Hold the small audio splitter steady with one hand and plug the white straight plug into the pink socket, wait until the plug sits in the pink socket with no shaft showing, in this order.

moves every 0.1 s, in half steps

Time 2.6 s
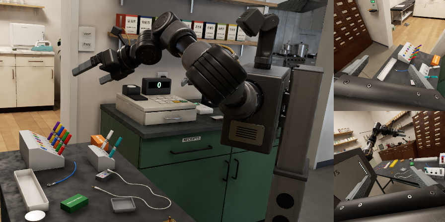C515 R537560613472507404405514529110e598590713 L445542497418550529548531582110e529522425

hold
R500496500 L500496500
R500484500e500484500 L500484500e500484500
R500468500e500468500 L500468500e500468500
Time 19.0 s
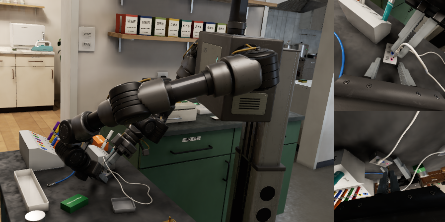C515 R453631535439572466549500413007e495606624 L451642533533571562588500453044e480553472

hold
hold
hold
L500498500500500500494
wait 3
R498504500500500502500
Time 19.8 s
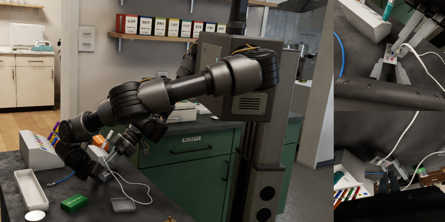C515 R453631535439572466549500413007e495606624 L450642533533571562588500453034e480553472

R498508502
R498510502500500502500
R500510500
R500508500
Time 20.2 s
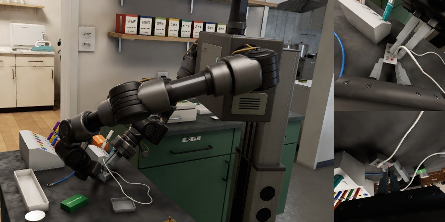C515 R453633535439571466549500413007e497607625 L450642533533571562588500453034e480553472

R500508500
R500506500
R500508500
R500506500
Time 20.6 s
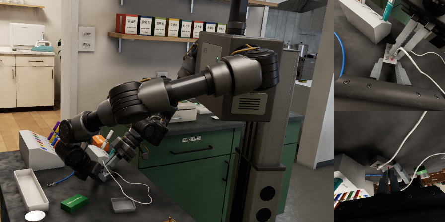C515 R453635535439571466549500413007e499608625 L450642533533571562588500453034e480553472

R500508500
hold
hold
hold
R500506500
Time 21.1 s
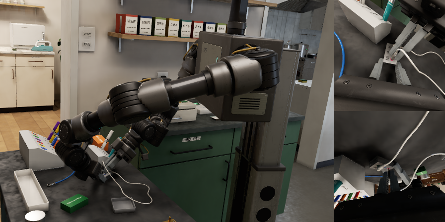C515 R453635535439571466549500413007e500609625 L450642533533571562588500453034e480553472

R500512500
R500516500
R500518500
R502520500
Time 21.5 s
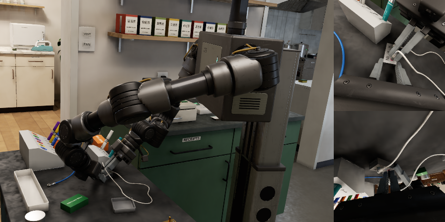C515 R453637535438571465549500413007e502609625 L450642533533571562588500453034e480553472

R502518500
R502518500
R502520500
hold
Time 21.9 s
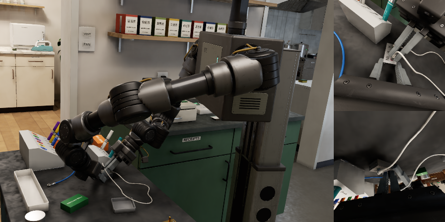C515 R453637535437569465549500413007e502610625 L450642533533571562588500453034e480553472

hold
R502512500
R502506500
R502500500
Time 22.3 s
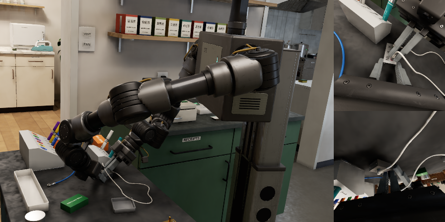C515 R453637535438570465549500413007e502610625 L450642533533571562588500453034e480553472

R502496500
hold
L500500500
hold
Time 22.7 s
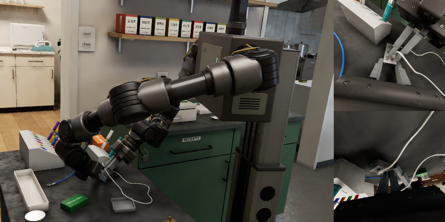C515 R453637535438571466549501413007e502609625 L451642533534570562588500453034e480553472

hold
hold
R500500500500500500515
R500500500500500500512
hold
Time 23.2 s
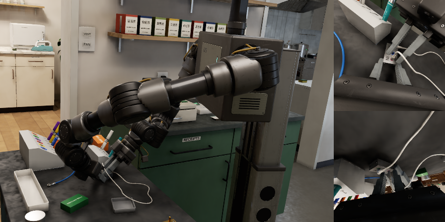C515 R453637535438571466549501413022e502609625 L450642533533571562588500453034e480553472

hold
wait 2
R502500500
R506492503
R511484506
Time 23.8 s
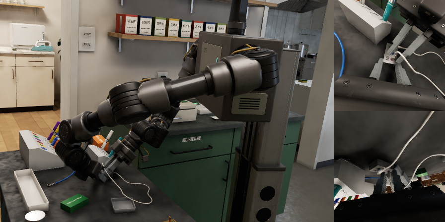C515 R453637535439571466549501413019e501609625 L450642533533571562588500453034e480553472

R517474509
R521472509
R523468508500500500500
R527468506e351380457
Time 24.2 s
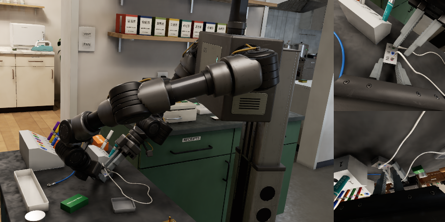C515 R457631537439571465549500413019e485599623 L450642533533571562588500453034e480553472

R525468510e349348443
R522468517e381352444
R524466518e419374449
R534460515e443392459
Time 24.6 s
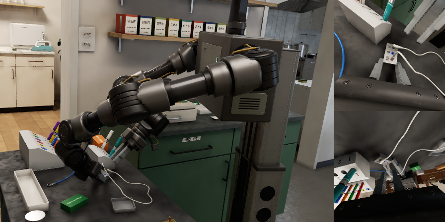C515 R462625539438571465549500413019e461570612 L450642533534571562588500453034e480553472

R540452514e458406469 L502498500500500500517
R537456512e474434482
R527470508e489468492
R516484504e496490499
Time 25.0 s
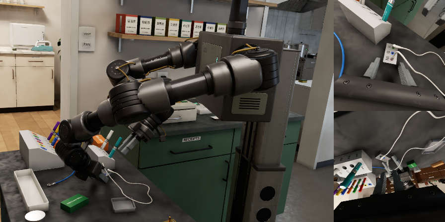C515 R468617541438571466549500413019e454556607 L451642533534571562588500453051e480553472

hold
L495492493
L490482484
L482464469500496500500
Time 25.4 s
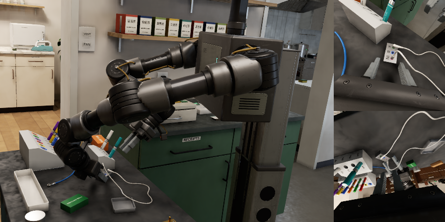C515 R469616542439571466549500413019e454555608 L450640532533571562588500453051e480552471

L476448458500494500500
L469436453500490500500
L468432457500488500500
L475444466500488500500
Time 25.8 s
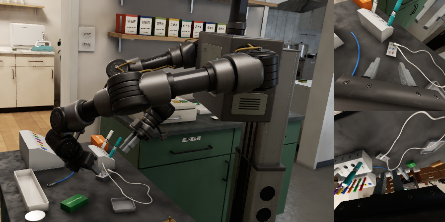C515 R469616542439571466549500413019e454555608 L444629523529571564591500459051e480544462

L481460477500492500500e503482478
L490480488500496500500
hold
hold
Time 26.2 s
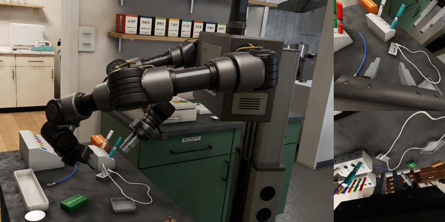C515 R469616542439571466549500413019e454555608 L441623520526571565593500462051e480541459

hold
hold
hold
hold
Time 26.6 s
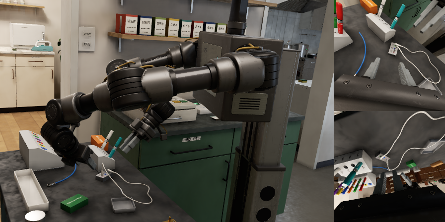C515 R469616542439571466549500413019e454555608 L441623520527571565593500462051e480541459

hold
hold
hold
hold
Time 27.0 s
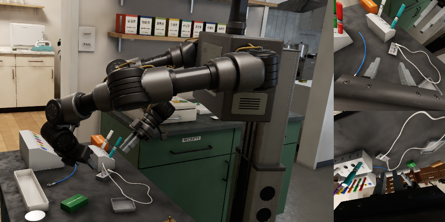C515 R469616542439571466549500413019e454555608 L441623520527571565593500462051e480541459

hold
hold
hold
hold
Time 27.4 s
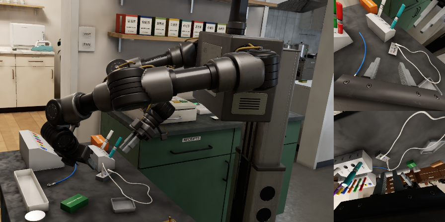C515 R469616542439571466549500413019e454555608 L441623520527571565593500462051e480541459

hold
hold
hold
hold
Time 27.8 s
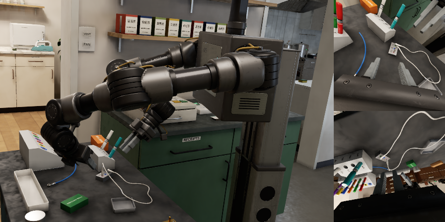C515 R469616542439571466549500413019e454555608 L441623520527571565593500462051e480541459

done
